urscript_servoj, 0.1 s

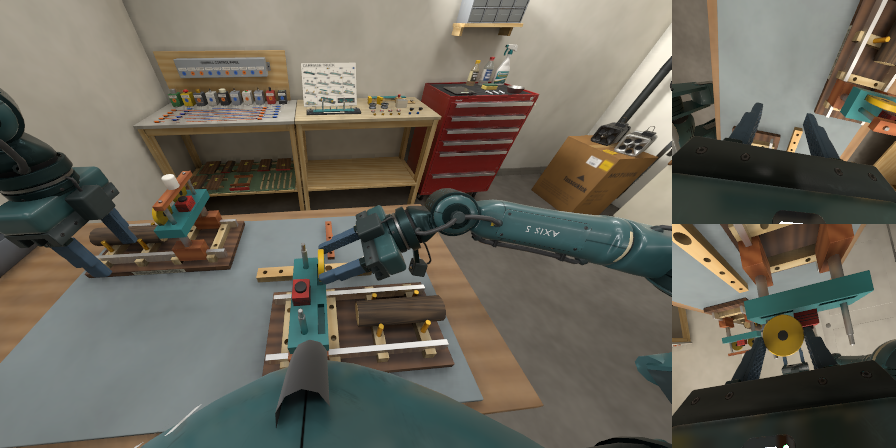R joints 70 56 -78 128 -75 37 -31, 355 -18 203, 3 87 -49, -100 3 0, 54. L joints 103 72 -86 117 -79 102 -44, 378 319 240, 0 0 -100, 100 -1 0, 58. Torso joints 438. Base. Camera 112 -8 512, 73 -7 -67, -10 -100 0
servoj([1.2184, 0.9745, -1.3534, 2.2282, -1.3061, 0.6444, -0.5433]) # right
rq_move(130) # right
servoj([1.7978, 1.2553, -1.5075, 2.0395, -1.3746, 1.7866, -0.7742]) # left
rq_move(121) # left
set_torso([0.438])
set_base([0.000, 0.000, 0.0000])

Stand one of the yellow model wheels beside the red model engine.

servoj([1.2227, 0.9625, -1.3548, 2.2176, -1.3059, 0.6521, -0.5432]) # right
rq_move(153) # right
set_base([0.000, 0.000, -0.0001])
